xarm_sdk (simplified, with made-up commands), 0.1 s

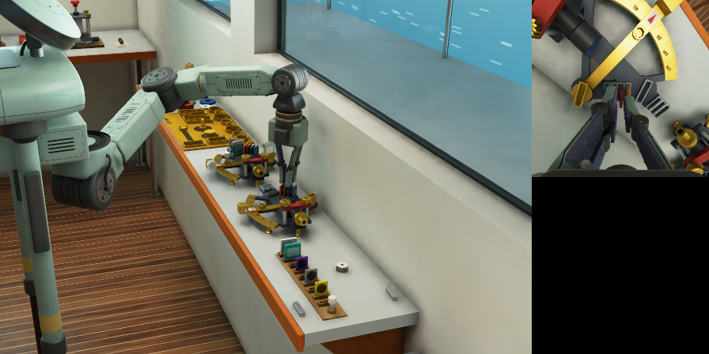R 706 -56 86, -1 1 -100, -63 77 1, 8. Base. Camera -29 -1547 776, 38 84 -38, 91 -41 1
arm.set_servo_cartesian([705.9, -56.5, 85.5, 179.3, 0.0, -140.6])
arm.set_gripper_position(56)
base.move(0.0, 0.0, 0.0)

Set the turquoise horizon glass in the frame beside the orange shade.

arm.set_servo_cartesian([704.1, -57.8, 102.5, 179.3, 0.0, -142.1])
arm.set_gripper_position(64)
base.move(0.0, 0.1, 0.0)
